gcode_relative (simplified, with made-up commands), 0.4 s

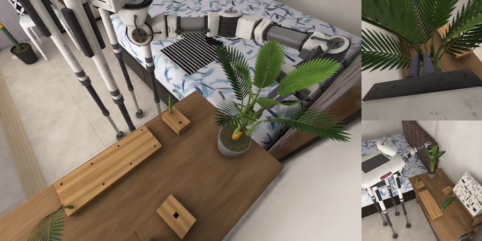R 801 -92 347, -40 -77 -51, -89 46 1, 11. Base. Camera 719 -505 754, -25 46 -85, 86 50 2

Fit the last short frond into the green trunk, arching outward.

G91 G1 X0.0 Y-0.2 Z-9.9 A0.0 B0.0 C0.0 S0.0
